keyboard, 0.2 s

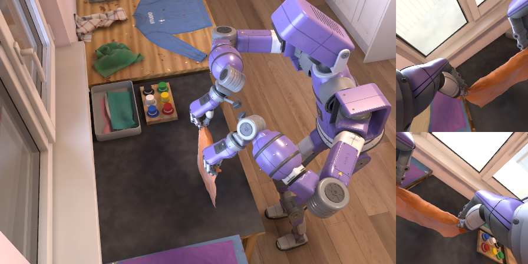R 8 1101 911, 0 100 0, -98 0 -21, 0, tips 14 38 124, 21 49 125, 4 46 125, -13 47 121. L 47 1101 736, -1 100 0, 98 1 21, 0, tips 14 -36 126, 22 -49 125, 4 -46 125, -13 -47 121. Base. Camera 1392, 0 78 63, 100 1 0

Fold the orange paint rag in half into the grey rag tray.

R> a14 r2 w27 L> a14 r2 w26
